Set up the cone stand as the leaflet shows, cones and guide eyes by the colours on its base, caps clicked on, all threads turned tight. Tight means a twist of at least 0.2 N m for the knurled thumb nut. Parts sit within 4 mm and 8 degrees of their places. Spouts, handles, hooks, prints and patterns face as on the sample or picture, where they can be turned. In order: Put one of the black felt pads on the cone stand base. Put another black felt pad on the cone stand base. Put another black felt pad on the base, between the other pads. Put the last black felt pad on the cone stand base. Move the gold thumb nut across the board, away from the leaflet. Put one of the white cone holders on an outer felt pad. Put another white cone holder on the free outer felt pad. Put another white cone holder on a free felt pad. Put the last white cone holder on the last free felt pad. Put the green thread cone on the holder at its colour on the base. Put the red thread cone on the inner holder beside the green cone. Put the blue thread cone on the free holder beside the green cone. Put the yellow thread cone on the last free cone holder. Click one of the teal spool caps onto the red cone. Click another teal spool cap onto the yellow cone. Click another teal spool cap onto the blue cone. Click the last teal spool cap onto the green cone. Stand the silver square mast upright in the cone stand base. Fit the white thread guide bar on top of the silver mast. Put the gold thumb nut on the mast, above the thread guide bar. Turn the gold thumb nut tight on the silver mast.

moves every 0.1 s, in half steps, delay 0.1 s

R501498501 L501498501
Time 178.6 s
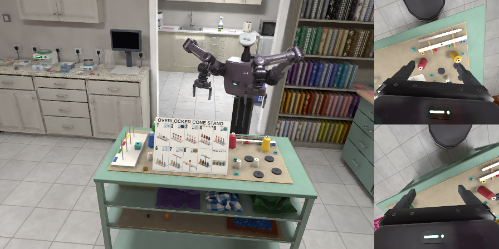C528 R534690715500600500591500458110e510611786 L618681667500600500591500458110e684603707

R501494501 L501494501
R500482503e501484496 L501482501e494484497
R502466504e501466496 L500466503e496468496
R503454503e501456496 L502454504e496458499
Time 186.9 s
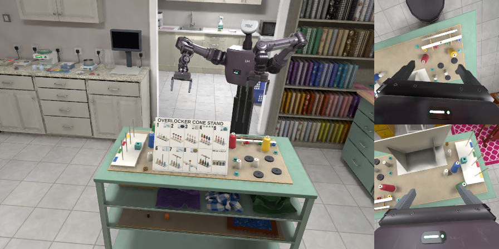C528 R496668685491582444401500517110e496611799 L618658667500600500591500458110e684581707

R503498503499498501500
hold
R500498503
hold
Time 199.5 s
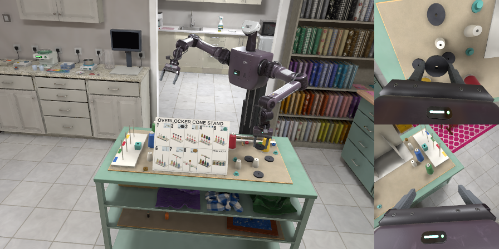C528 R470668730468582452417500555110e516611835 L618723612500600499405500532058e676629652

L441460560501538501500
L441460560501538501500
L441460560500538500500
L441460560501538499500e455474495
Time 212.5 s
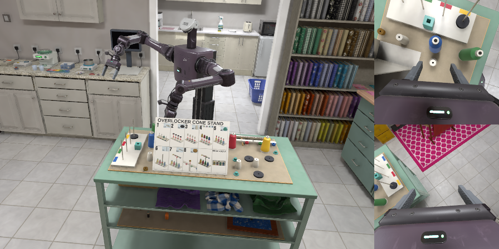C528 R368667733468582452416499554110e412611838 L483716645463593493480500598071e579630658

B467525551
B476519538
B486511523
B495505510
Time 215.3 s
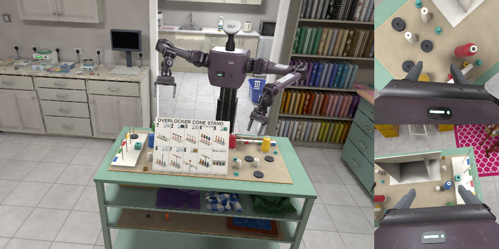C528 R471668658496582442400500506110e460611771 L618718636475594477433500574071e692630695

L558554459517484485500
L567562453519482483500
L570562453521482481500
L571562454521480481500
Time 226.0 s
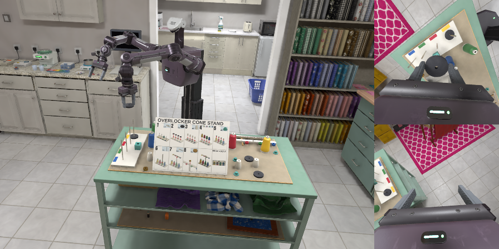C528 R338668733469582451416500554110e383611838 L417681641500600500565500576059e486601675

R503500500 L500582508500470500500
L499596510500468500500
L499596510500468500500
L499580510501476501500
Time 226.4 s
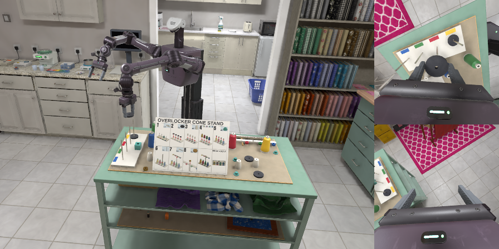C528 R338668733469582451416500554110e383611838 L416701643501600500546500589059e485612670

L502562507500488503500
L503538503499496501500
L504518501
hold
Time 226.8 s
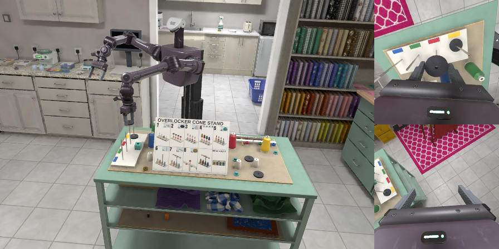C528 R338668733469582451416500554110e383611838 L416710644500600500541500591059e484617669

L504500501
hold
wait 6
L503504500501500501496
L500512500501500501509
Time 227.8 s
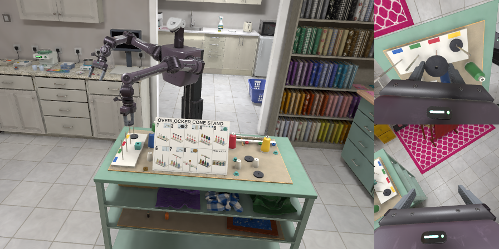C528 R338668733469582451416500554110e383611838 L416711644500600500541500591059e484618669

L501516501
L501520501
L501524501503500508500
L503532503507500515500
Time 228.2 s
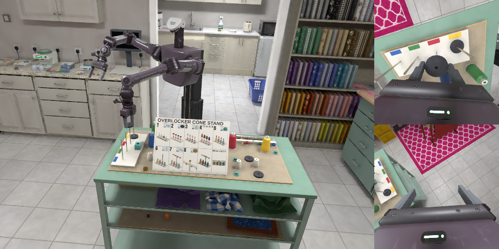C528 R337668733469582451416500554110e383611838 L415716644498600501541500591059e485620667

L506538500511500524500
L503540500513500529497
L503540500516498532500
L501530501512498528500
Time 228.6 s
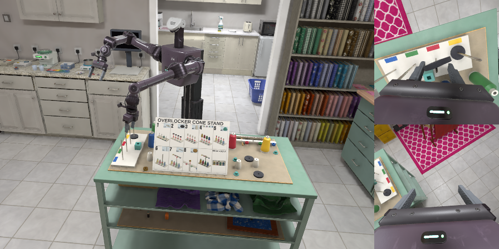C528 R338668733469582451416500554110e383611838 L415726644475596512540499592058e498627660

L503514503
hold
L500498503500502500497
hold
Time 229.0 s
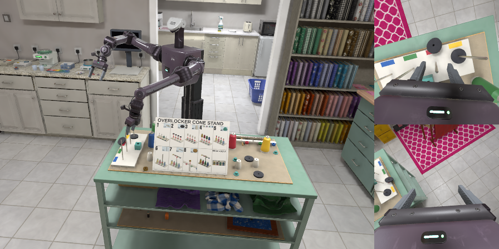C528 R338668733469582451416500554110e383611838 L415726644472595513541500591052e502629658

L503498500500500500497
hold
hold
hold
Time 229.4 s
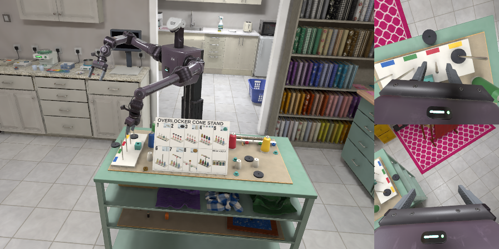C528 R338668733469582452416500554110e383611838 L415726644472595513541500591049e502629658

L501498501500500500522
hold
hold
hold
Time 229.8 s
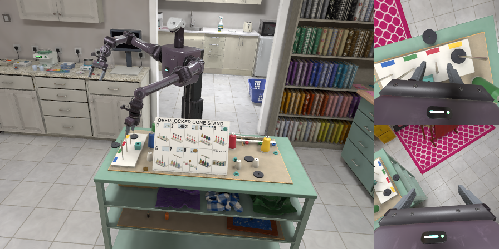C528 R338668733469582451416500554110e383611838 L415726644472595513541500591071e501629658

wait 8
L501498501
hold
hold
L501484501
L501468501
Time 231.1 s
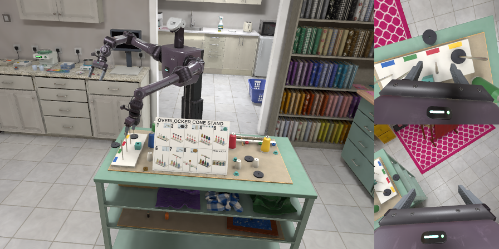C528 R338668733469582451416500554110e383611838 L415725644472595513541500591071e501629658

L503444500
L504430501
L503438503
L504460501
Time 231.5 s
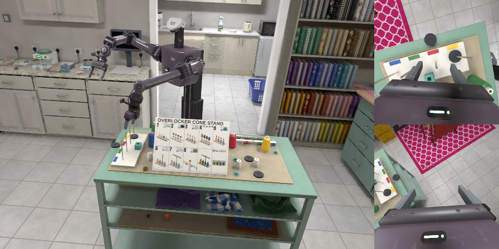C528 R338668733469582451416500554110e383611838 L415712644471595513541500591071e504622658

L503480500
hold
hold
hold
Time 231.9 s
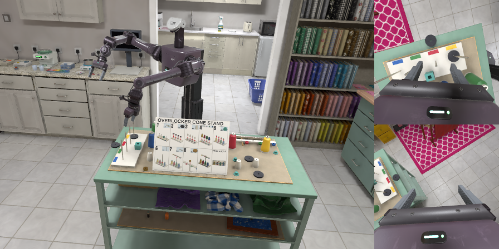C528 R338668733469582452416500554110e383611838 L415710644472595513541500591071e504621658

B501499500
B505494500
B513484499
B523473499
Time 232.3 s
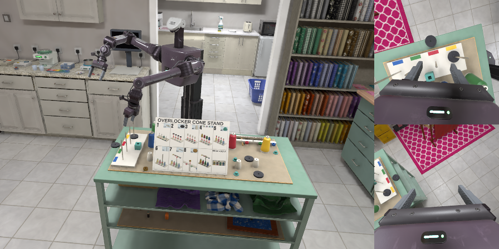C528 R334667734468582452416499554110e379611839 L410710645471595513541500591071e500621659

B531464499
B536459499
B538456498
B536457498
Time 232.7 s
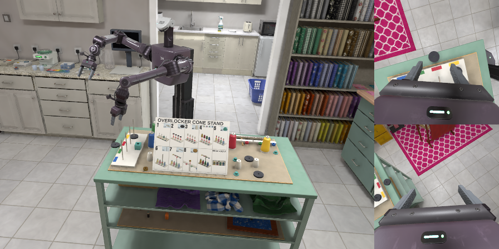C528 R306669738469582452416500554110e356611842 L383711648472595513541500591071e476622662

B533461499
B527468499
B519477499
B510488500
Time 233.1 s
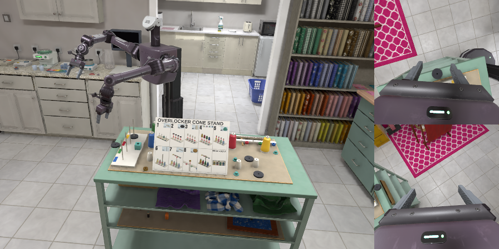C528 R291668741469582452416500555110e338611846 L367710651472595513541500591071e458621664

hold
hold
hold
hold
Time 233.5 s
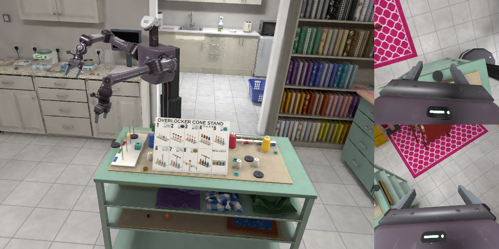C528 R292667741468582452416499554110e337611846 L368710651471595513541500591071e457621665

hold
hold
hold
hold
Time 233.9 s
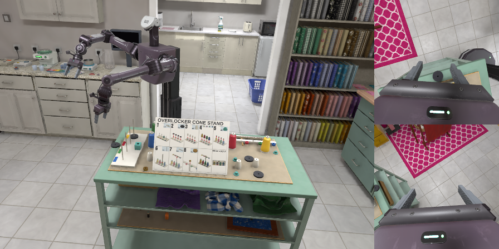C528 R290668741469582452416500555110e336611846 L366710651472595513541500591071e456621665

hold
hold
L510512498500496497504
L520528497498492493500
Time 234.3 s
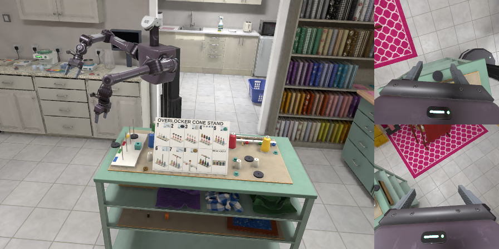C528 R291668741468582452416500554110e336611846 L368711651472595513540499592071e456622665

L537552493495484487500
L551570490494478480500
L558580489494476478500
L559582487494474478500
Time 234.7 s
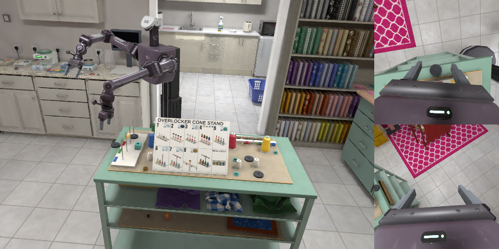C528 R291668741469582452416500554110e336611846 L377726649484599506526498597075e455627664

L561584489494474478500
L556580487494474480500
L541570492494482486500
L524558498497490492500
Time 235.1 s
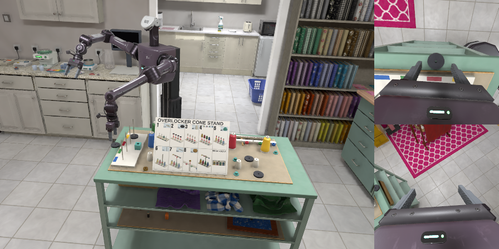C528 R290668741469582452416500554110e336611846 L388743646498600500508500600075e452635665

L511536500
L504516501
L501504501
hold
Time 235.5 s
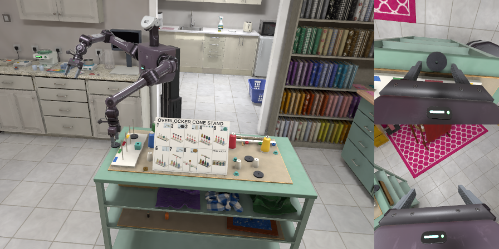C528 R290668741469582452416500554110e336611846 L389749646500600500506500600075e450638665

hold
L499502501
L496508502
L497516503
L500520500
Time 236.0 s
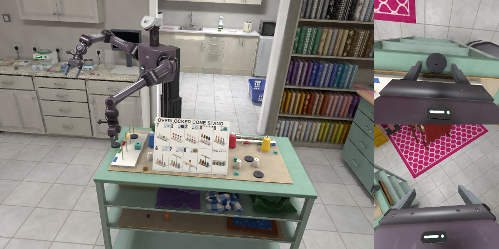C528 R290668741469582452416500554110e336611846 L388750646500600500506500600075e449640666

L503520500
L503514500
hold
L503500503
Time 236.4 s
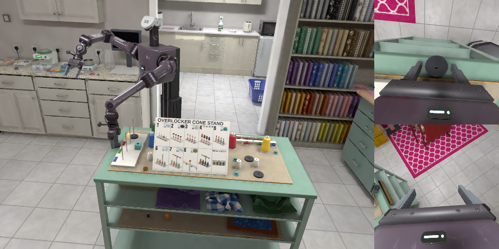C528 R290668741469582452416500554110e336611846 L388754646500600500507500600075e448642667

L503498503499500499497
hold
L503500500
L503500500
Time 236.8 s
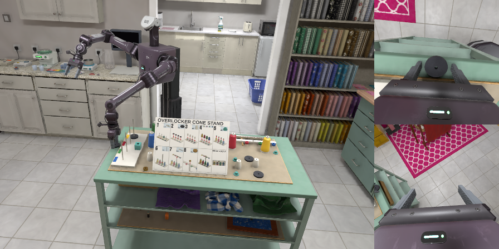C528 R290668741469582452416500554110e336611846 L388754646500600499506501600072e447642667

L501498501501500501497
L501498501
L503498500500500500497
hold
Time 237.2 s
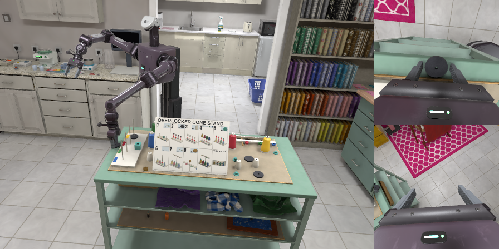C528 R290668741469582452416500554110e336611846 L388754646500600500507500600066e447642667

L504498501500500500497
hold
L501498501500500500497
hold
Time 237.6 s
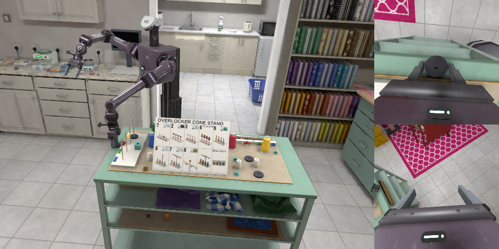C528 R291668741469582452416500554110e336611846 L388754646500600500507500600060e447642667

L501500501500500500497
hold
L504498501500500500497
hold
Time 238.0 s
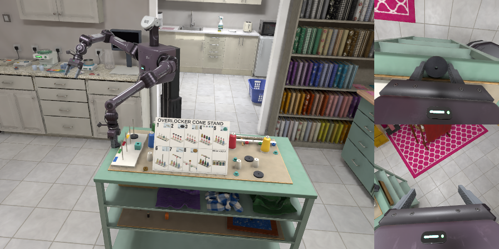C528 R290668741469582452416500554110e336611846 L388755646500600500507500600056e447642667

L503498500
hold
hold
L501486501
